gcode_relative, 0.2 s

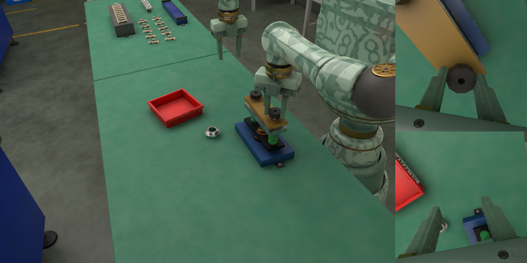R 377 -260 212, 0 0 -100, -99 12 0, 52. L 374 45 165, 0 0 -100, -66 75 0, 35. Base. Camera 774 669 687, -21 -75 -62, -94 33 -8

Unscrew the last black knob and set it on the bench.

T2 G91 G1 X0.5 Y0.0 Z1.4 A-0.1 B0.0 C24.0 S0.0
